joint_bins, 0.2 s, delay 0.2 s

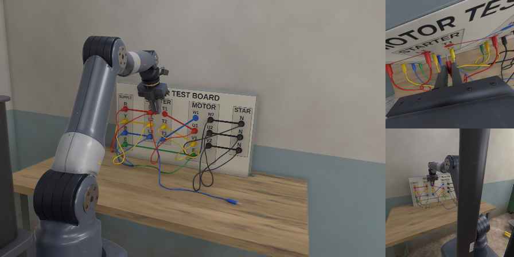R joints -8 38 50 -4 68 9, 682 77 249, 41 0 -91, 0 -100 0, 12. Torso joints 392. Base. Camera -459 -458 503, 92 30 -25, 32 -94 5

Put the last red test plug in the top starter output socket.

128 134 119 128 131 127 1 128 128 128 128
